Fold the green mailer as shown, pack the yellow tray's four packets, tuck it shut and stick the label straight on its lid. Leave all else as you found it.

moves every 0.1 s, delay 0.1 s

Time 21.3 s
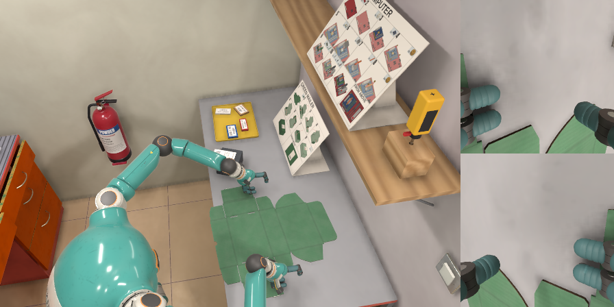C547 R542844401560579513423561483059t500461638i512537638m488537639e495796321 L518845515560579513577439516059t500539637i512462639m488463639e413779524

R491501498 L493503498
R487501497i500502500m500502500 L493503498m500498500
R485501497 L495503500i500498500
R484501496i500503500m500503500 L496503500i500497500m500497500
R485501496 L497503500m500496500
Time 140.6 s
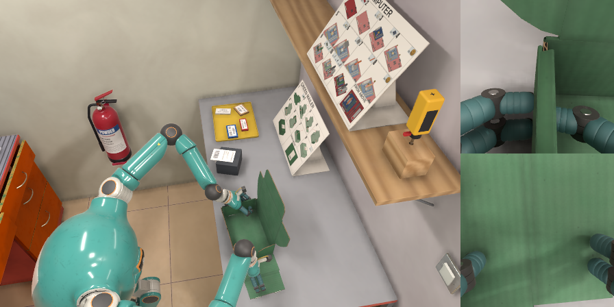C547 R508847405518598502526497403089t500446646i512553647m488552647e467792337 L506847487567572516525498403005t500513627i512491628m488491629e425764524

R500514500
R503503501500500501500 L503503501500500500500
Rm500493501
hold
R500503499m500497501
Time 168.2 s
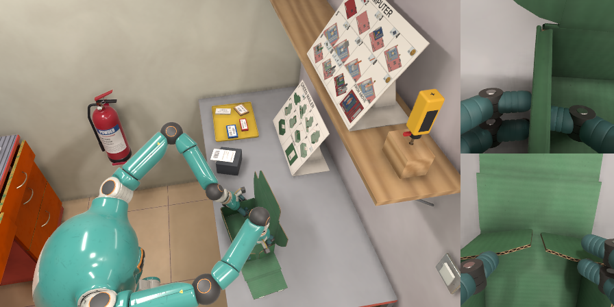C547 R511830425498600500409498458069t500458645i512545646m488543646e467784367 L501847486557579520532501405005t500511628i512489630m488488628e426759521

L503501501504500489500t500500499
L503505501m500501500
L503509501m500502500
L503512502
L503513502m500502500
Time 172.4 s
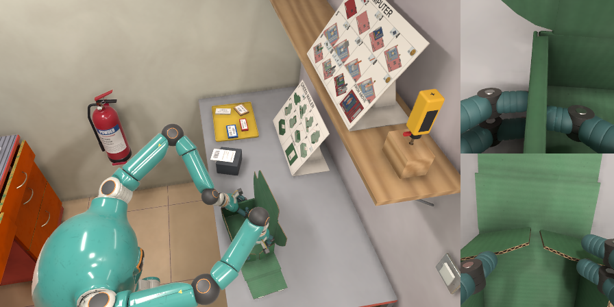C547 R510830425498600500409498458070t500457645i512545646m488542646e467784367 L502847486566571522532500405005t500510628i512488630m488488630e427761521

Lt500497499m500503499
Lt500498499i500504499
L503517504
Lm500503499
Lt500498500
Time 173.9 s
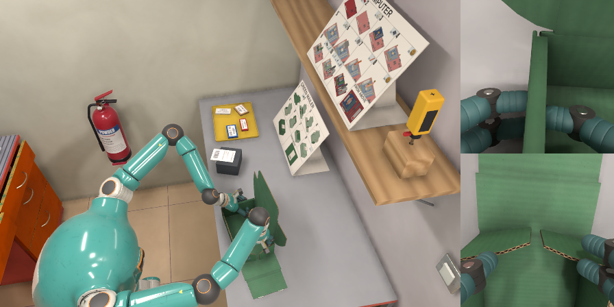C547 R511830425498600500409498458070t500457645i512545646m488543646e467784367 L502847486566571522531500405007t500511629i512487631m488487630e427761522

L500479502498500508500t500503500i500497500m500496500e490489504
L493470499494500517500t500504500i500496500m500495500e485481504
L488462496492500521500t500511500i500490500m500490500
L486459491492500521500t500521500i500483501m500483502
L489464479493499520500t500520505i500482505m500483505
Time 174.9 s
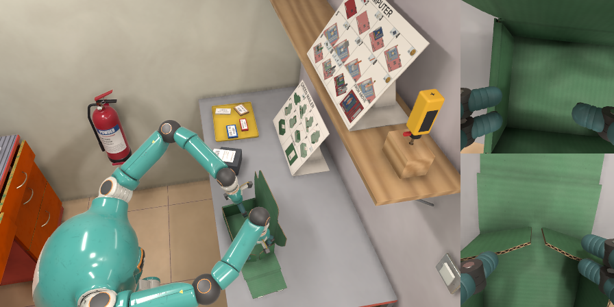C547 R511830425498600500409498458070t500458645i512545646m488543646e467784367 L495824470521597509534502406055t500536634i512465636m488464636e427749513

L510545493
L507545499t500501500
L504529502
hold
hold
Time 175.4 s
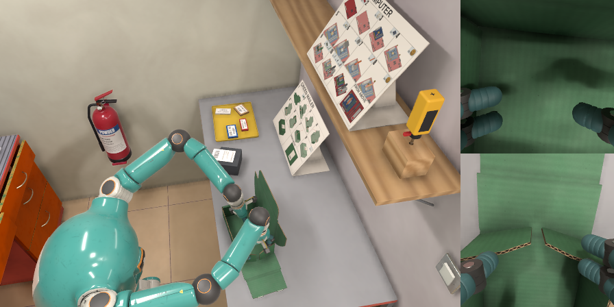C547 R511830425498600500409498458070t500458645i512545646m488543646e467784367 L499843467520598510534502406056t500537635i512465636m488464636e436757508

hold
L502508502
L503515503499501500500i500499501
L503519504
L502519505499501501500
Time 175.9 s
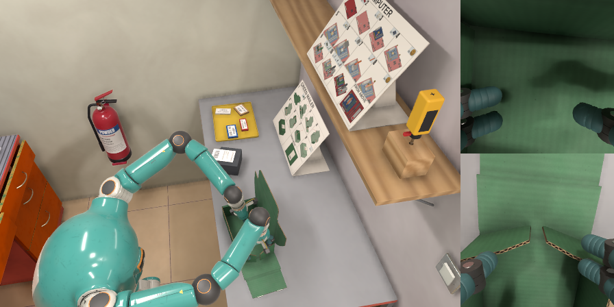C547 R511830425498600500409498458071t500457645i512545646m488544646e467784367 L500847467520598509534502406056t500537634i512464636m488464636e437758507

L502512504
L501505504
Li500499499
hold
hold
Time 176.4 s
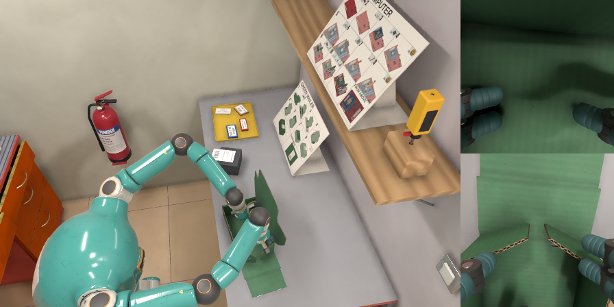C547 R511830425498600500409498458072t500456645i512545646m488544646e467784367 L500850468519598509533503406055t500537635i512465636m488464636e438761507

L500504503i500498500
L500506503i500497500
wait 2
R500502500 L500507503t500500501
R500496500 L500509503i500497500
R501491501t500497501i500501500m500502500 L499511503
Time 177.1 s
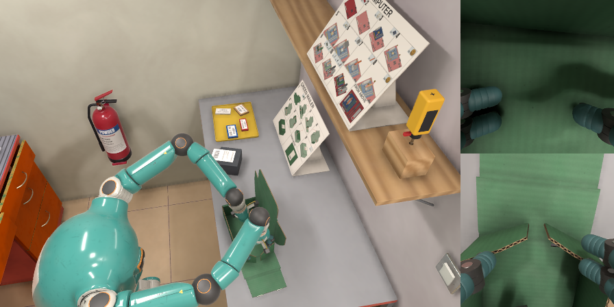C547 R511830425498600500409498458073t500455645i512545646m488545647e467784367 L500851468519598510533503406056t500537634i512464636m488463635e438762507

R501487500500498501500 L499512504m500501502
R502488494504489501500t500499500m500501500 Li500499500
R504491489508479501500 L499512504t500501502
R504493486510474501500 Lm500502503
R504492487510474500500 Lt500502502
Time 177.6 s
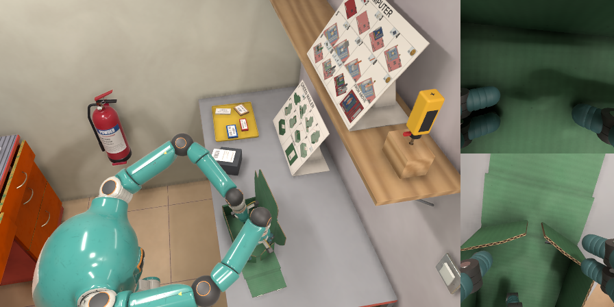C547 R511824422496600505418500443077t500452645i512546646m488546647e467782363 L500851467520598509533502406056t500536634i512463636m488463634e438762507

R504492487510474500500 L499512504499500500500i500500499
R504493487511474499500 Lt500502502i500500499m500503503
R504498488511475498500 Li500500499
R505503489511475497500 Lt500502503i500499501m500503504
R506509490511475496500 Li500499501
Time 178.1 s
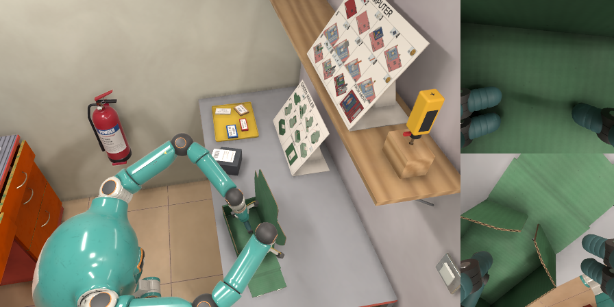C547 R512820415492597522455516412077t500452645i512546646m488546647e468784350 L500851467520598509533502406056t500536634i512465635m488463635e438762507

R507512491512475495500
R507514491512475494500 Lt500502502
R508515491512475493500 Li500498500
R507514492512476492500
R507513492511478492500 Lt500503501
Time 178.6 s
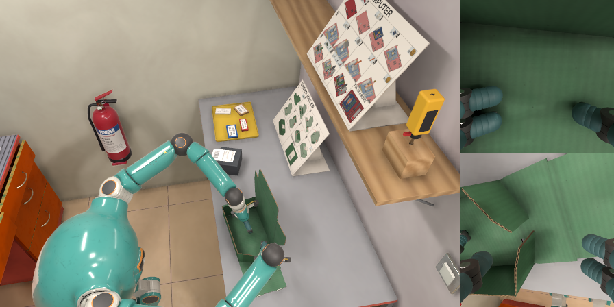C547 R514825410489592537498537407077t500452645i512546646m488546647e467792340 L500850468520598509533502405055t500537635i512465636m488464636e438762507

R505509495507487495500
R503504499502496499500
R501501501500499500500
Li500497499
hold
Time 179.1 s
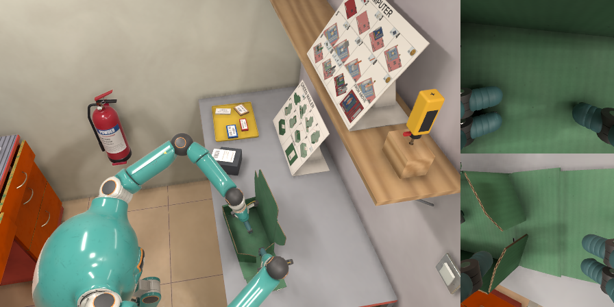C547 R516829407487588545526547416077t500452645i512546646m488546647e466795337 L500851468520598509533502406056t500537635i512465636m488464636e438762507

hold
Li500496500
R503502501
hold
Li500496500
hold
Lt500502501i500496500
hold
Rt500499501i500502501m500502501 Li500495500
Rt500492502i500508502m500508502
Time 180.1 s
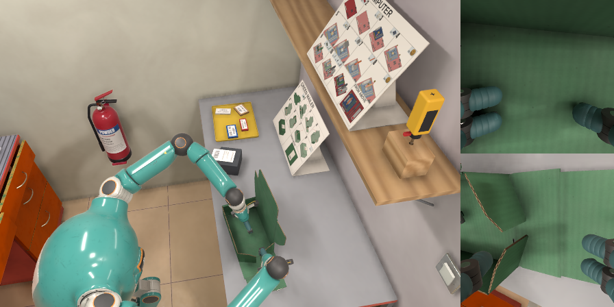C547 R516829407487588545525547416077t500452645i512546646m488546647e466795337 L500851468520598509533502406056t500537635i512464636m488464635e438762507

Rt500486503i500516502m500513502 Lt500502501
Rt500478500i500522500m500521500 Li500496499
Rt500483499i500515499m500515499
Ri500511498m500513498
Rt500493498
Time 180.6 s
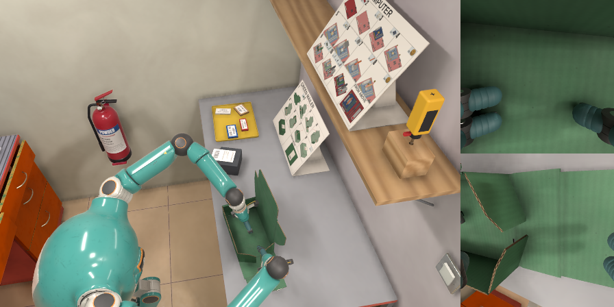C547 R516829407487588545525547416123t500429647i512569648m488568648e466795337 L500851468519598509533503406056t500537634i512464636m488464635e438762507

Rt500496499
Rt500498499
R500502502501500501500t500509500i500492500m500492500
R498502503503501501500t500512500i500488500m500488500 Lt500501501
R496503504505501501500t500511500i500489500m500489500 Li500495500m500502504
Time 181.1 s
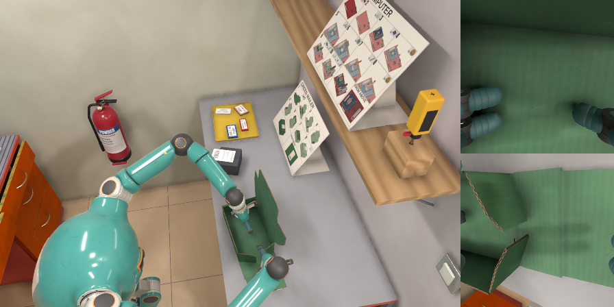C547 R516829408486587547525548416121t500430646i512568647m488569647e466796337 L500851468519598509533503406056t500537634i512464636m488464635e438762507

R496503504505501502500t500508499i500490499m500490499
R496503505505501502500t500507499i500490499m500490499
R496503505505501501500t500506500i500489500m500489500
R495504504504501502500t500506500i500488500m500488500
R495503505505501502500t500507500i500488495m500488496 Li500496499
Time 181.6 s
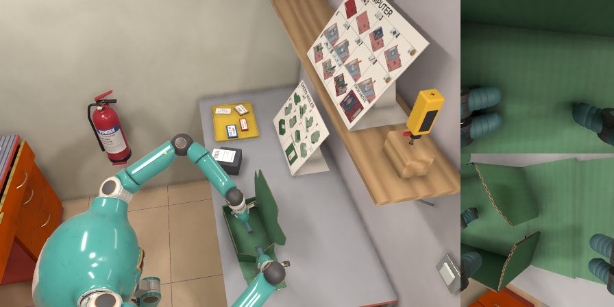C547 R513830410486582555522557421091t500443646i512551647m488551647e465800333 L500851468519598509533503406056t500537634i512464636m488464635e438762507

R496503505505501501500t500508500i500488491m500488492
R496504504505501501500t500509500i500487485m500487485
R495504504505501502500t500509497i500489489m500489488
R495503505505501502500t500509492i500497493m500496493
R496503505505501502500t500509489i500497498m500497498
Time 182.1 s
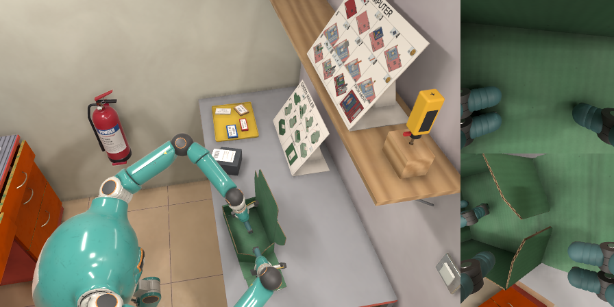C547 R509831413485576563519565426057t500456644i512530632m488531632e463804330 L500851468519598509533503406056t500537634i512464636m488464635e438762507

R496503505505501501500t500512487m500498499
R496504504505501501500t500510494i500499500
R495503504504501502500t500504502i500495498m500494498
R495504505504501502500t500496502i500499500m500499500
R496503505505501501500t500499496
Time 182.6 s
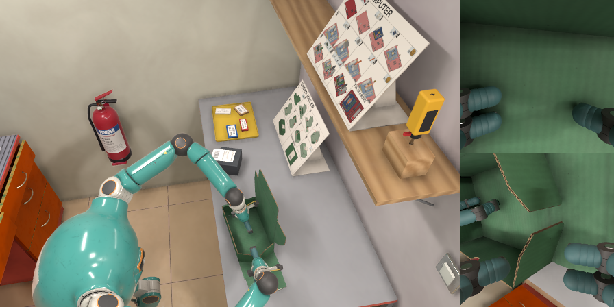C547 R506832415484570570516571432041t500469634i512527630m488527630e461809327 L500851468519598509533503406056t500537634i512464636m488464635e438762507

R496503504505501501500t500502495
R495503504505501502500 Li500496500
R495504505505501502500t500503499i500497499m500497499
R496504505504501501500t500501500i500501500m500501500
R497504507503501501500i500501500m500501500
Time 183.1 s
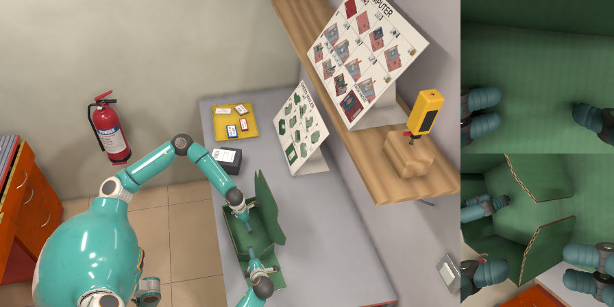C547 R503833417484563576513577438040t500470629i512527630m488527630e459814324 L500851468519598509533503406056t500537634i512464636m488464635e438762507

R498504509 Lt500501501
R498505510
R498505509
R498504510
R499504510
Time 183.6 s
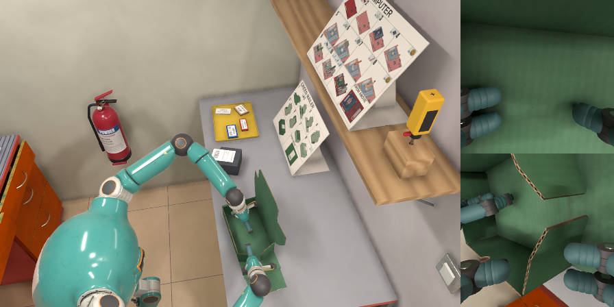C547 R501835422484561577512579440040t500471629i512528630m488528630e459816325 L500851468519598510533503406056t500537634i512464636m488464635e438762507

R503506514499499500500
R510510523498498500500
R511509523498498500500
R506505513 Lt500500501i500497500
hold
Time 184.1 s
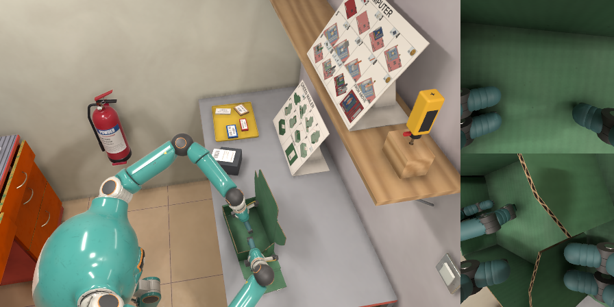C547 R504838430483563576514578439040t500471629i512528630m488528630e462816335 L500851468519598509533503406056t500537634i512464636m488464635e438762507

hold
hold
R501503509497498499500
R499505517495496499500
R495506520495496499500 Lm500502504
R491506520495496498500
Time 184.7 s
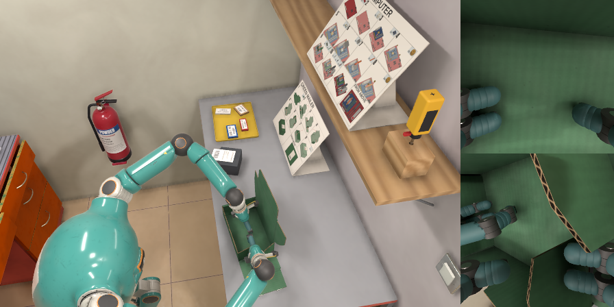C547 R504840434481566573517575436040t500471629i512528630m488528630e463814340 L500851467519598509533503406056t500537634i512463636m488463636e438762507

R488503518496497499500 Li500498499
R486501517498498499500
R484502513498498499500 Lt500501500
R483502510498498500500 Li500498500m500503504
R490502505m500499501
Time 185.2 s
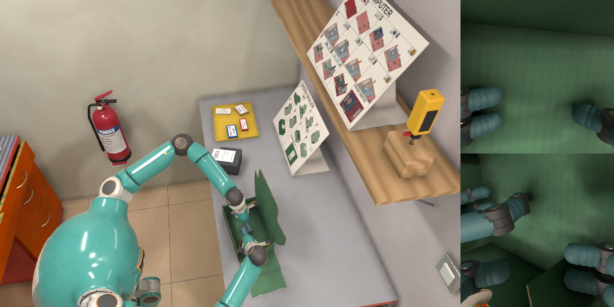C547 R496841443479571567522570433040t500471629i512528630m488528630e464813346 L500851467519598509533503406056t500537634i512464635m488463636e438762507

hold
hold
R501501501 Lt500500501
Li500497500
R503501500
R514500494501501500500 Lm500502504
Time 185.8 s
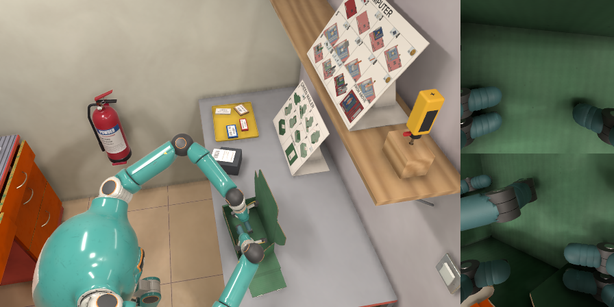C547 R493841445478571566523570432040t500471629i512528630m488528631e464813346 L500851468519598510533503406056t500537634i512464636m488464636e438762507

R525499487503503501500m500501499
R525498481504504502500
R520498478505504502500
R511494477505505501500
R504492476505505501500
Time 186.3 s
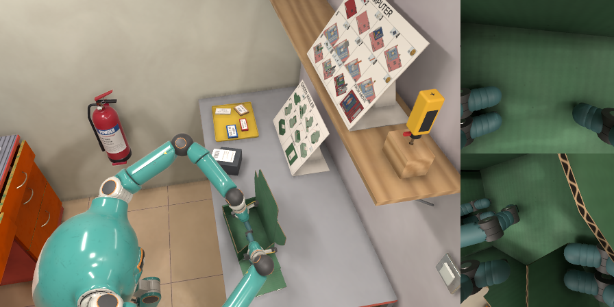C547 R503840437480567572518574436040t500471629i512528630m488528630e464814342 L500851468519598510533503406056t500537634i512464636m488464636e438762507

R498489475504504502500
R497489477502502501500
R514494485499497500500
R534501493495493499500
R530506501496489492500
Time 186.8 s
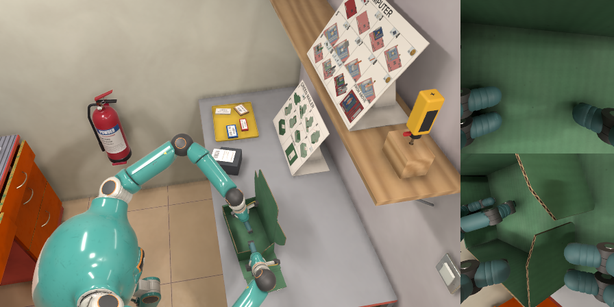C547 R507835424482564575516577438040t500471629i512528630m488528630e461814331 L500851468519598510533503406056t500537634i512464636m488464636e438762507

R513509505500487483500
R505511505503487477500 Lt500499500
R504511506504487476500
R504510506504487477500
R503510506504486477500
